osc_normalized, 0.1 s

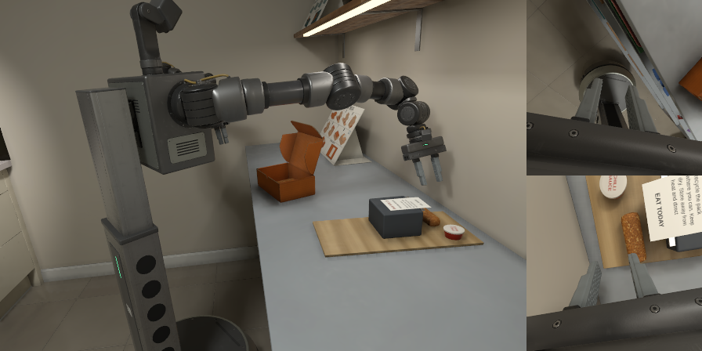R 610 -618 127, -8 -37 -93, -80 58 -16, 37. L 458 300 162, 6 -21 -98, 9 -97 22, 32. Base. Camera -358 -1041 490, 58 75 -31, 77 -63 -8

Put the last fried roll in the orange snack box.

[-0.014, 0.007, -0.085, 0.000, 0.000, 0.000, 0.16, 0.000, 0.000, 0.000, 0.000, 0.000, 0.000, 0.41, 0.000, 0.000, 0.000]
